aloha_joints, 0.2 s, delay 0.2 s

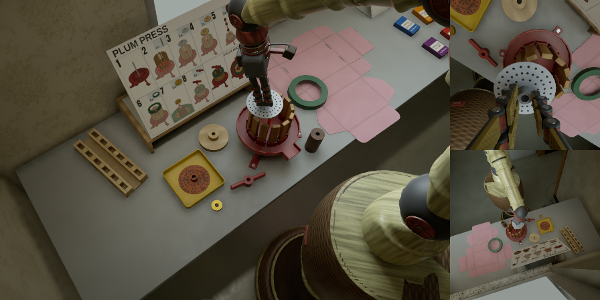R joints 34 8 26 99 -9 60 -28, 399 -287 1062, -25 1 -97, -1 -100 -1, 20. Torso joints 266. Base. Camera 399 301 1831, 8 -46 -88, -98 -21 2
[0.586, 0.140, 0.448, 1.729, -0.153, 1.047, -0.489, 0.15, 0.266, 0.000, 0.000, 0.000]

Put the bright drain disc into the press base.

[0.662, 0.140, 0.448, 1.728, -0.176, 1.038, -0.551, 0.08, 0.266, 0.000, 0.000, 0.001]
